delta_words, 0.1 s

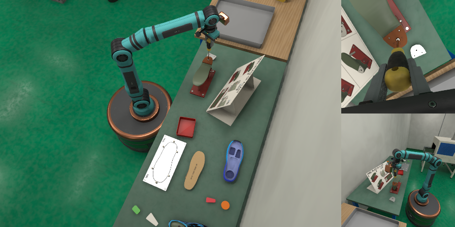R 129 1267 1080, 2 100 1, -68 0 73, 31. Base. Camera 1588, -8 90 43, 100 9 0

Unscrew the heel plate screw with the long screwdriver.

R left 1 down 2 away 1 ccw 33 close 10
